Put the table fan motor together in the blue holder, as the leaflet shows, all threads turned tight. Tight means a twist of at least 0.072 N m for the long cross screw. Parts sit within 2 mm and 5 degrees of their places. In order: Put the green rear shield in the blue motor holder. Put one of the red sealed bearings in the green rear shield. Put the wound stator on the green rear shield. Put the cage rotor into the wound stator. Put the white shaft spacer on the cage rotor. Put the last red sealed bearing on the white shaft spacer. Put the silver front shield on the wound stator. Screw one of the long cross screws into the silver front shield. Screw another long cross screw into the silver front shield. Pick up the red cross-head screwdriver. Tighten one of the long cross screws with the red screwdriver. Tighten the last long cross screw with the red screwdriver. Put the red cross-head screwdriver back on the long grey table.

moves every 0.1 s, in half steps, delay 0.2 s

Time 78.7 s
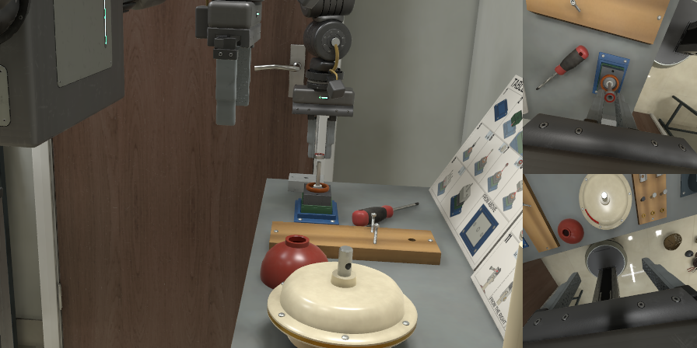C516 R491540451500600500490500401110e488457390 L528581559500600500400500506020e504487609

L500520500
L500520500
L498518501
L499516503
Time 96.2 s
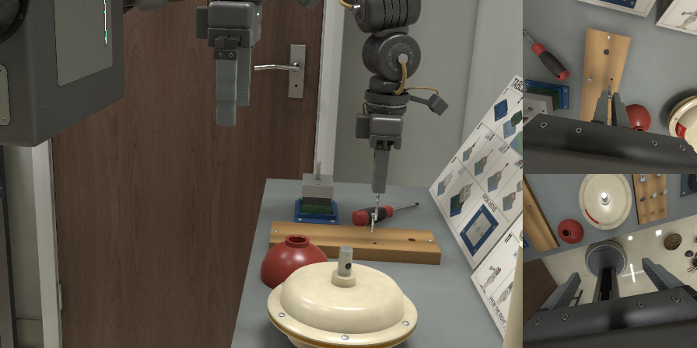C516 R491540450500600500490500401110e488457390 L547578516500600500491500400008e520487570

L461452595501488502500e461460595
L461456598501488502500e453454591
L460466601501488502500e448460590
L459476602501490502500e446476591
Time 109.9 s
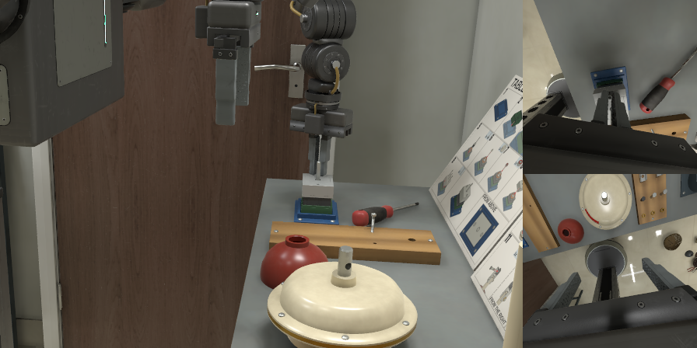C516 R491540450500600500490500401110e488457390 L528591566500600500578500437008e503492613

L500500500500530500500
hold
L500498500500492500500
L500498500500452500500e501494497
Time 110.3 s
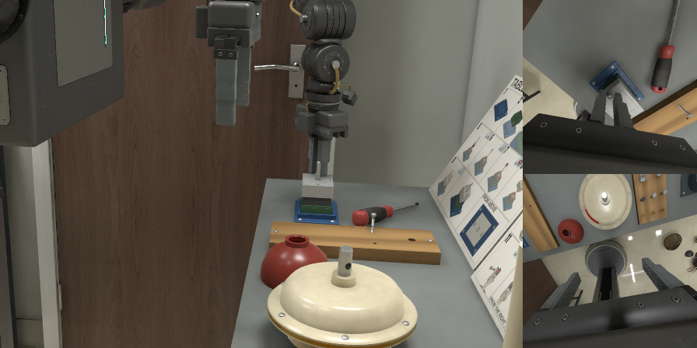C516 R491540450500600500490500401110e488457390 L528591566500600500553500415014e503491612

L498500501500410500500
L500500500500386500500
L499500498500382500500
L500500500500380500500
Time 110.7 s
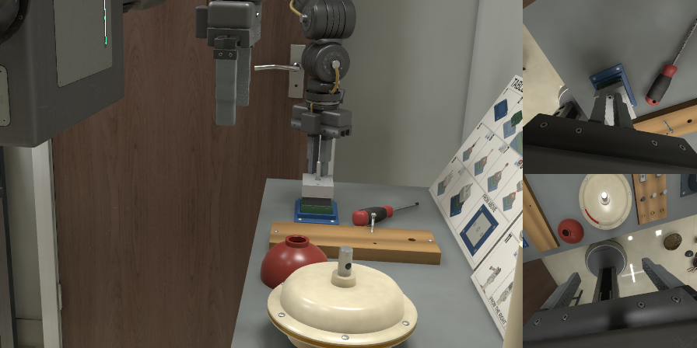C516 R491540450500600500490500401110e488457390 L528591566500600500588500453014e503492613

L498500501500382500500e500508500
L500500500500380500500
L499500498500382500500
L499500498500382500500
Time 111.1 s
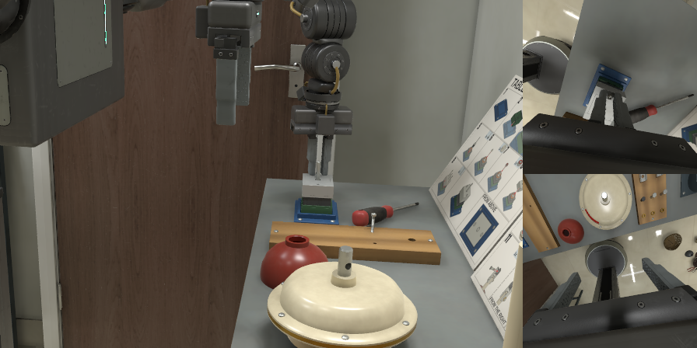C516 R491539451500600500490500401110e488457390 L528591566500600500594500534014e503494614

L500500500502380499500e499506503
L500500500502382499500
L500500500500382500500
L500500500500380500500
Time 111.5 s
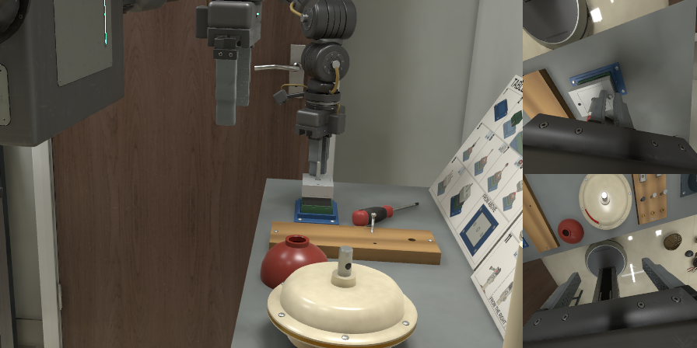C516 R491540451500600500490500401110e488457390 L528591566500600500539500592014e503496614

L500500500500380500500e500506500
L500500500500382500500
L500498500500380500500
L500498500500380500500
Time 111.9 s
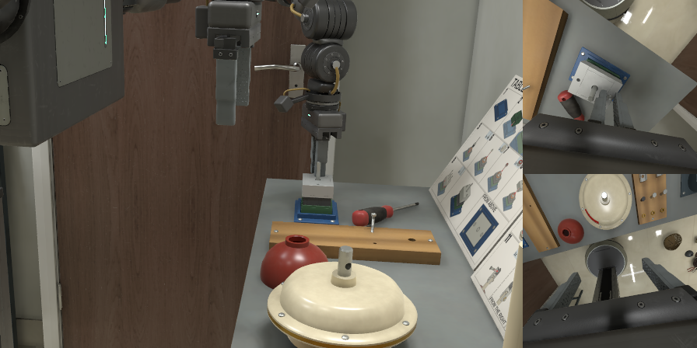C516 R491540451500600500490500401110e488457390 L528591566500600500458500591014e502498615

L500500500500382500500e500504500
L500500500500382500500
L500500500500380500500e503494493
L499500498500380500500e502488496
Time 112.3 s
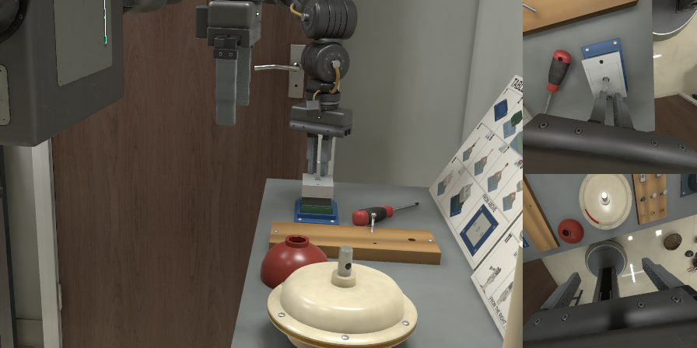C516 R491539451500600500490500401110e488457390 L528591566500600500405500530014e502499616

L499500498500382500500
L500498500500380500500
L498500501501380502500
L500500500500380500500e500506500
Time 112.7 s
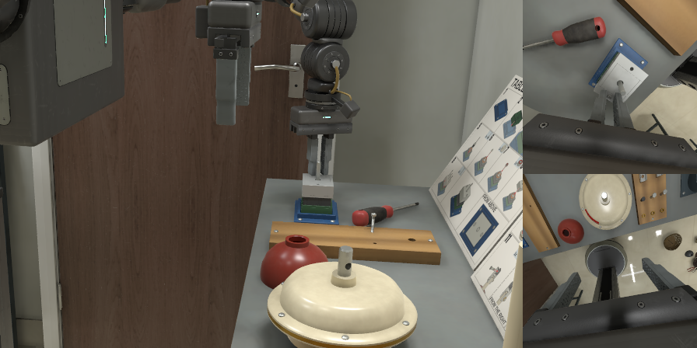C516 R491540450500600500490500401110e488457390 L528591566500600500414500449014e502499615

L500502500500382500500
L500500500500380500500e501500497
L500498500500388500500e502486496
L500498500500428500500
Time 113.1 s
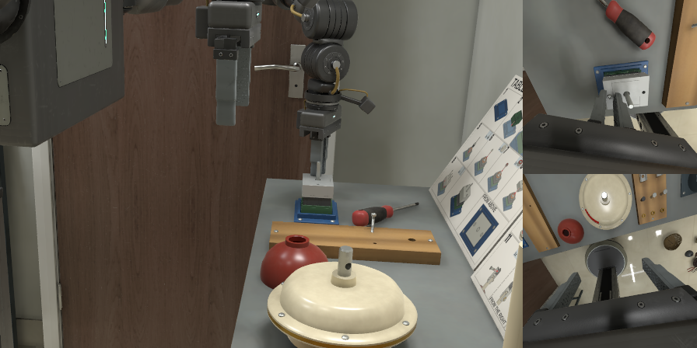C516 R491540450500600500490500401110e488457390 L528592566500600500481500402014e502500615

L500500500500470500500
L500502500500494500500
hold
hold
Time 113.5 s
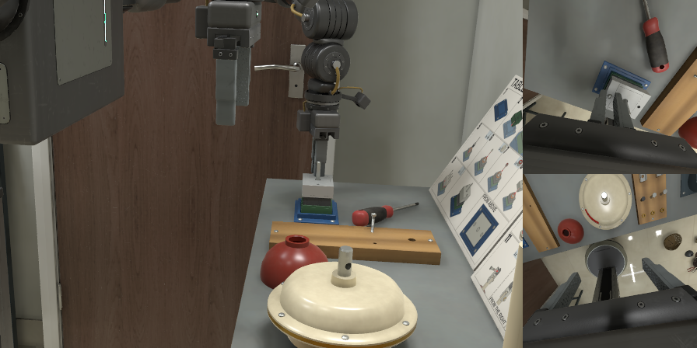C516 R491540451500600500490500401110e488457390 L528592566500600500513500401014e502498615

L499498498500500500486
hold
hold
hold
hold
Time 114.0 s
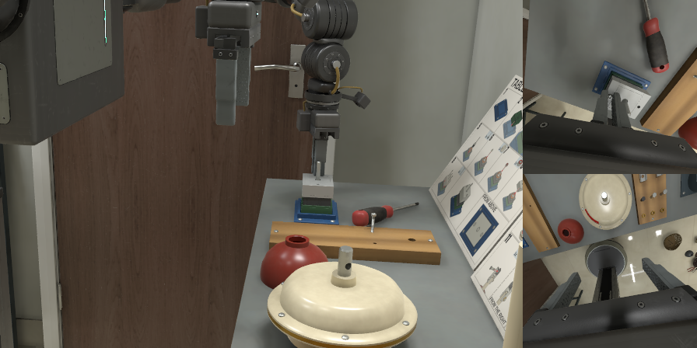C516 R491540451500600500490500401110e488457390 L528591566500600500513500401008e502498615

hold
L500500500500526500500
L500500500500570500500
L500500500500604500500e500490500
L500500500500616500500
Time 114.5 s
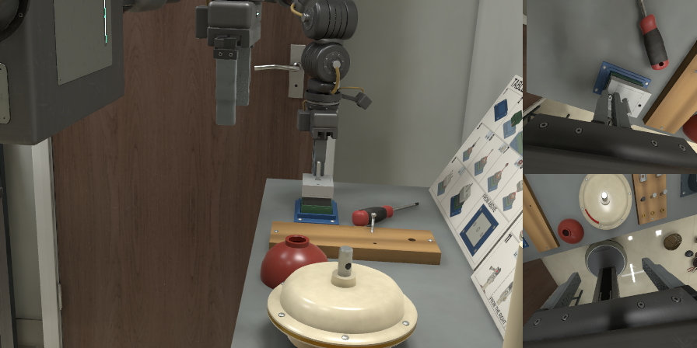C516 R491540451500600500490500401110e488457390 L528591566500600500492500400008e502498615

L500500500500618500500
L499500498500618500500e500490500
L499500498498618501500
L499500498498620501500
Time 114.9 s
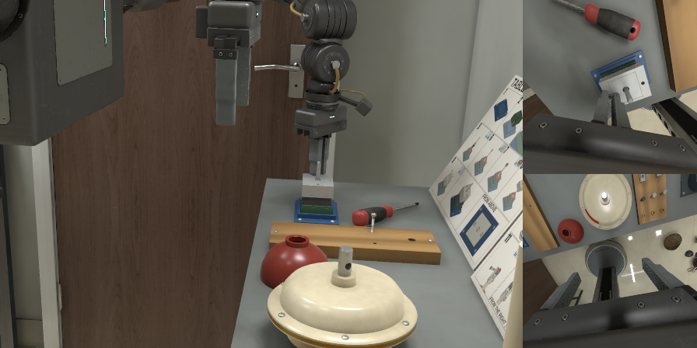C516 R491540451500600500490500401110e488457390 L528591567500600500422501438008e502496615

L499500498500618500500e503488493
L499500498500618500500
L499500498500620500500
L499500498500620500500e501488497
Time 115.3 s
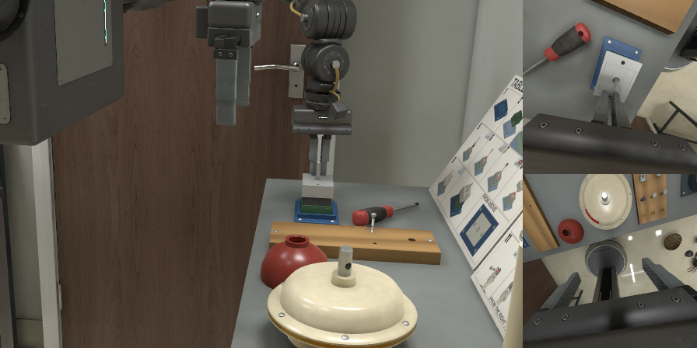C516 R491540451500600500490500401110e488457390 L528591567500600500401500516008e503494614

L499500498500620500500
L499500498500620500500
L499500498501620502500
L499500498501620502500
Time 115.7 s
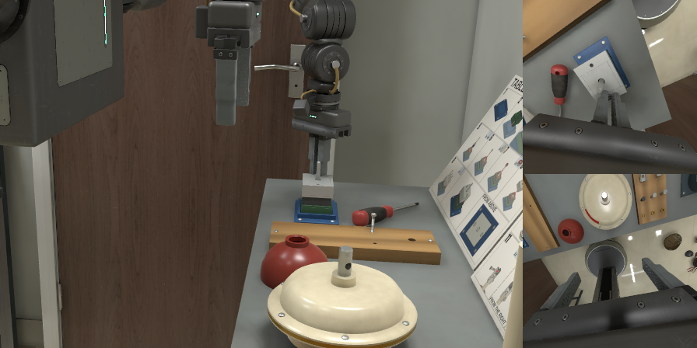C516 R491540451500600500490500401110e488457390 L528591566501600500446500584008e503492613

L499500498498620501500e500506500
L497500499498618501500
L497500499498618501500
L497500499500620500500
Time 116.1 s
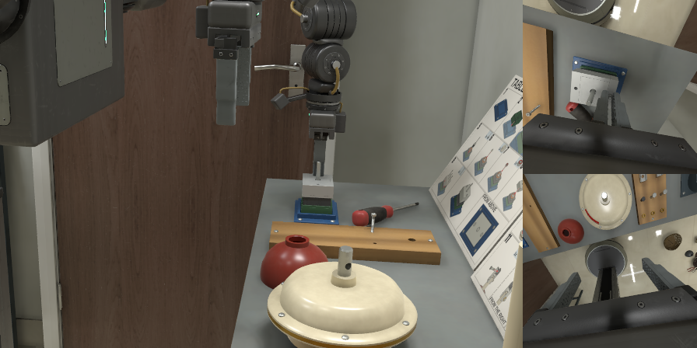C516 R491540451500600500490500401110e488457390 L528591566500600500526500597008e503492613

L497500499500620500500
L497500499500618500500e498504504
L498500501499618503500
L498500501499618503500
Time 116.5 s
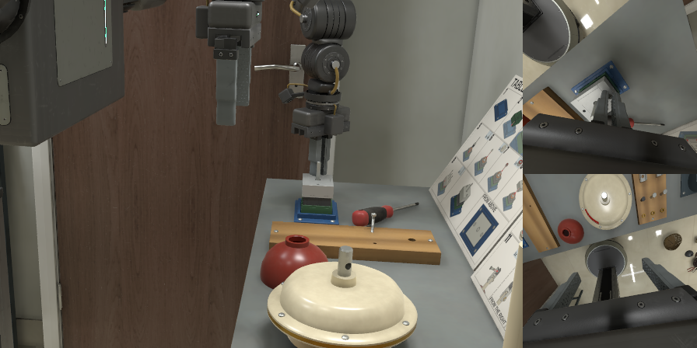C516 R491540450500600500490500401110e488457390 L528592566501600500589499545008e503492613

L498500501500618500500
L500500500500620500500
L500500500500618500500e503486493
L500500500500620500500
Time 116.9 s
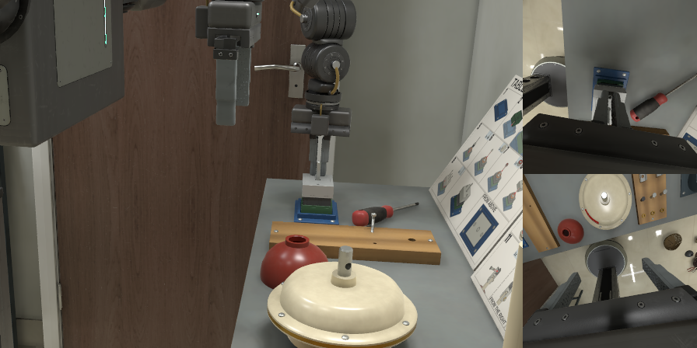C516 R491540450500600500490500401110e488457390 L528592566500600500594500465008e503492613

L500500500500594500510
L500500500500550500506
hold
hold
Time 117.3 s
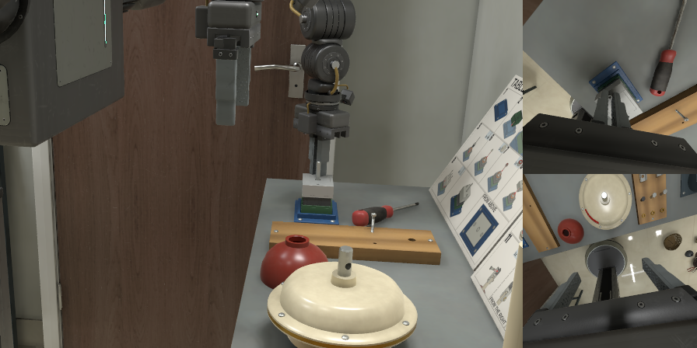C516 R491540450500600500490500401110e488457390 L528592566500600500555500416012e503490612

L500500500500474500500
L500500500500430500500
L500500500500396500500e499508503
L500498500500384500500
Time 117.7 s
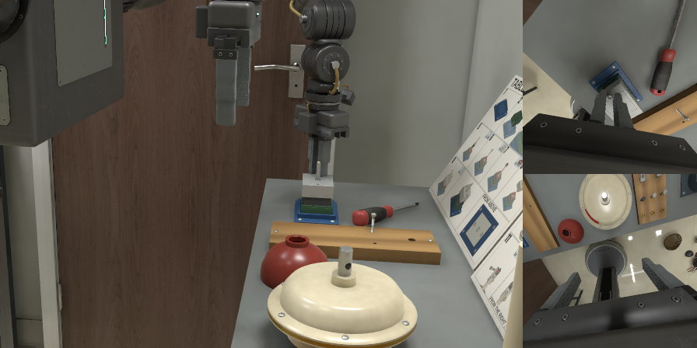C516 R491540450500600500490500401110e488457390 L528592566500600500570500429014e503491612

L500498500500380500500
L498500501500382500500
L500500500500382500500e500506500
L500500500500380500500
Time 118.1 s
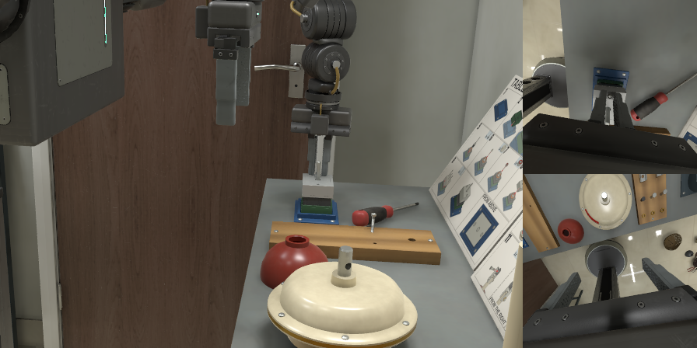C516 R491540450500600500490500401110e488457390 L528592566500600500600500503014e503493613

L499498498500382500500
L499500498500380500500
L500500500500380500500e500508500
L500500500502382499500
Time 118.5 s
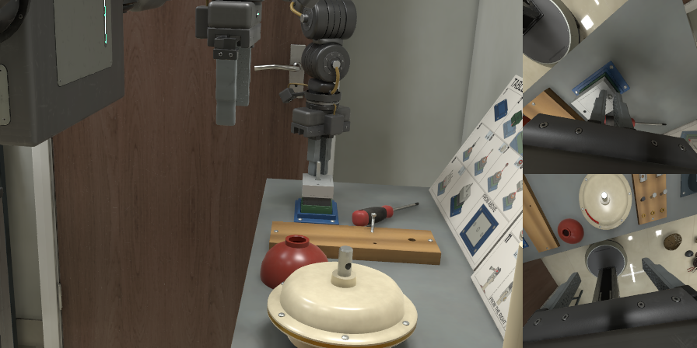C516 R491540450500600500490500401110e488457390 L528591566500600499564501576014e503495614

L500498500502380499500
L500500500500380500500
L500500500500382500500e500508500
L500500500500382500500
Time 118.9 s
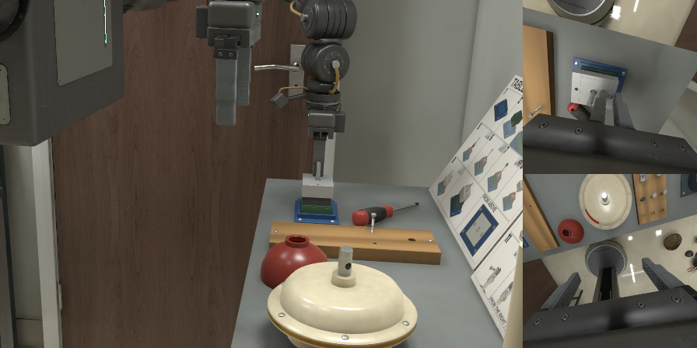C516 R491540450500600500490500401110e488457390 L528591566500600500487500599014e502497615

L500500500500382500500
L500500500500380500500e500506500
L498500501500380500500
L500498500500380500500
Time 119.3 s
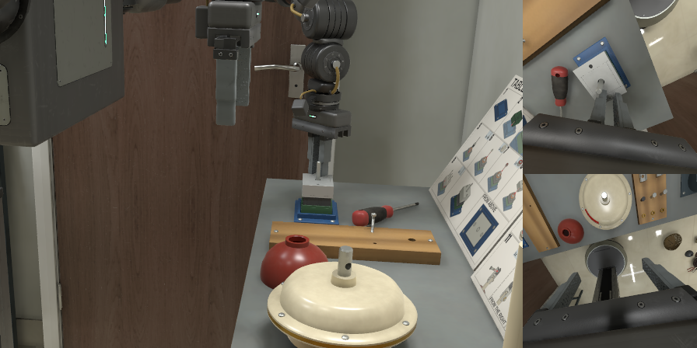C516 R491540451500600500490500401110e488457390 L528592566500600500418500557014e502498615

L499500498500380500500
L499500498500380500500e502496496
L500500500500380500500e502484496
L500498500500380500500
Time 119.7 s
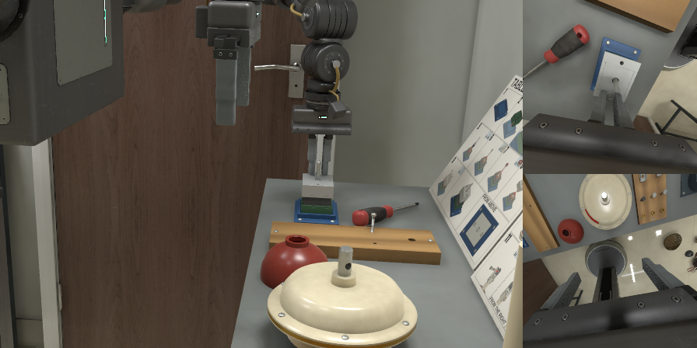C516 R491540451500600500490500401110e488457390 L528592566500600500403500477014e502499615

L500498500500380500500
L498500501500382500500e501506497
L500500500500380500500
L500500500500382500500
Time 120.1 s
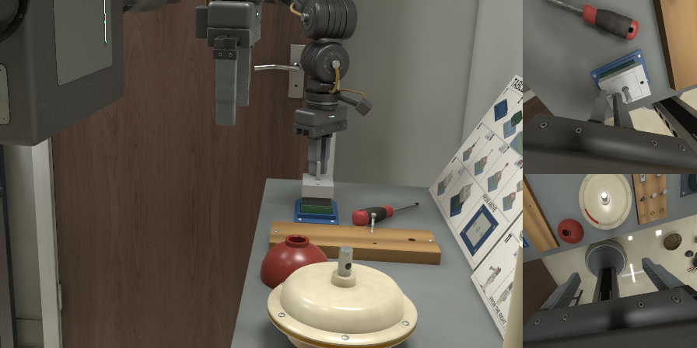C516 R491540451500600500490500401110e488457390 L528591566500600500461500408014e502499615

L500500500500406500500
L500500500500450500500
hold
L500500500500498500500
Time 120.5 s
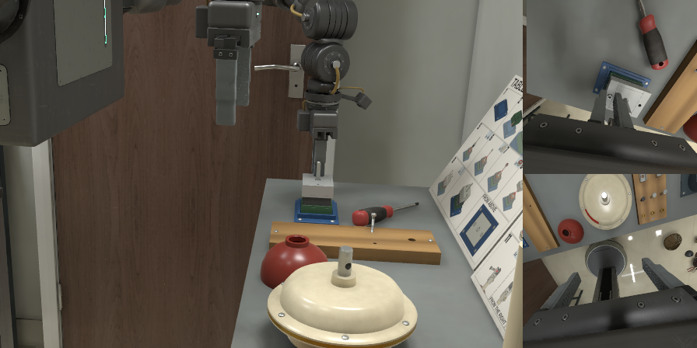C516 R491540450500600500490500401110e488457390 L528591566500600500513500401014e502501616

hold
hold
L499498498500500500486
hold
L500500500
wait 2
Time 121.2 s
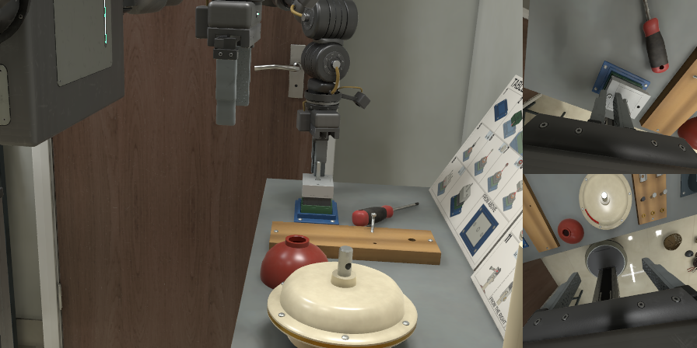C516 R491540450500600500490500401110e488457390 L528591566500600500514500401014e502501616

hold
hold
hold
L500498500500508500500
L500500500500548500500e502488496
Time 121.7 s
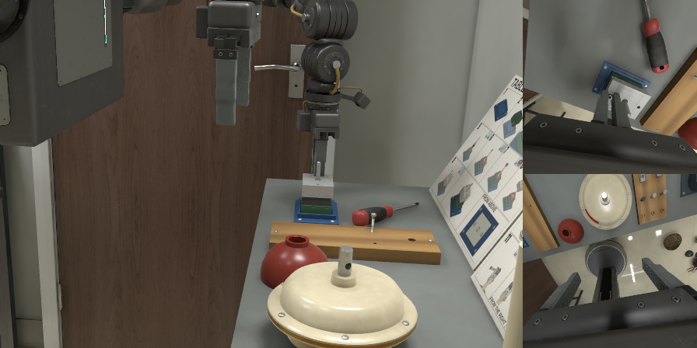C516 R491540451500600500490500401110e488457390 L528591566500600500514500401008e502501616

L500500500500590500500
L500500500500614500500
L499500498500616500500
L499500498500618500500
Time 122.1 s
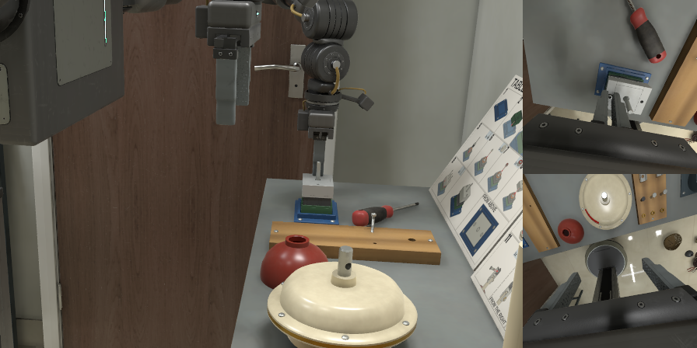C516 R491540450500600500490500401110e488457390 L528591566500600500463500407008e502499615

L499500498500620500500e503488493
L499500498500620500500
L499500498500620500500
L499500498500618500500
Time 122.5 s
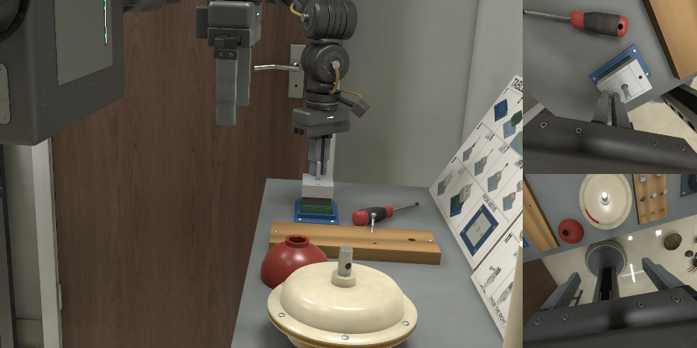C516 R491540451500600500490500401110e488457390 L528591567500600500411500455008e502497615

L499500498500618500500e502488496
L499500498501618502500
L499500498501620502500
L499500498498618501500
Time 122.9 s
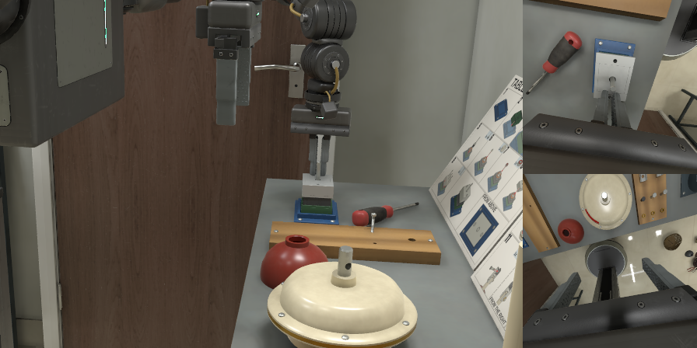C516 R491539451500600500490500401110e488457390 L528592566501600500407501536008e503495614

L499500498498620501500e501488497
L499500498498618501500
L499498498500620500500
L499500498500618500500
